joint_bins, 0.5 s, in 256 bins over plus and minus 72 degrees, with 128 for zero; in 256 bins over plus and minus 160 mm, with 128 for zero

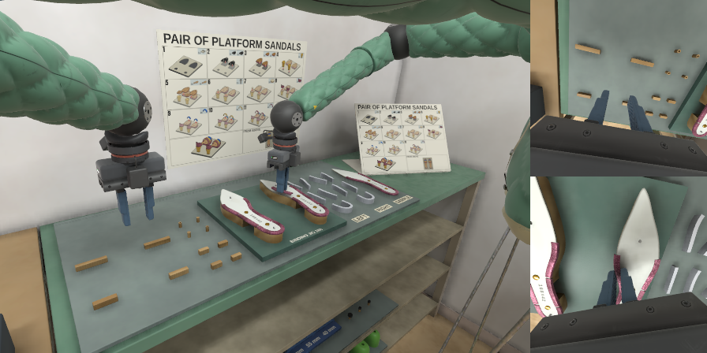R joints 91 30 -116 109 -99 65 -110, 673 -37 78, 0 0 -100, 19 -98 0, 10. L joints 91 62 -110 109 83 -72 37, 709 382 131, 0 0 -100, -19 -98 0, 34. Torso joints 784. Camera 172 621 441, 61 -70 -37, -74 -67 4

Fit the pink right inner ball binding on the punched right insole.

127 128 127 127 127 127 128 13 128 128 128 128 128 128 128 78 128
